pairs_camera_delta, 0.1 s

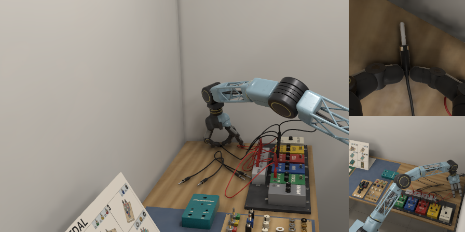R 221 139 2101, 17 87 46, 97 -22 7, 7, tips 0 -17 158, 30 98 175, 0 14 160, -30 95 177. Base. Camera 722, -5 -96 -27

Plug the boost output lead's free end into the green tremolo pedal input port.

position x=+0 y=+1 z=+1 rotation rx=+0.7 ry=+0.2 rz=-0.8 grip=-7 thumb thumb_x=+0 thumb_y=+5 thumb_z=+0 index index_x=+0 index_y=+27 index_z=-18 middle middle_x=+0 middle_y=-5 middle_z=+0 ring ring_x=+0 ring_y=+29 ring_z=-19 | base forward=+0 left=+0 turn_left=+0.0
